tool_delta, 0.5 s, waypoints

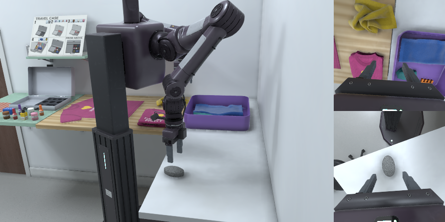R 9 556 1068, 0 100 0, 45 0 89, 74. L 84 443 1794, 0 100 0, 98 0 -21, 74. Base. Camera 645, -1 33 94, 100 4 0

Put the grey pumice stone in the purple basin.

R504497567500500500500 L500500500 B500500500
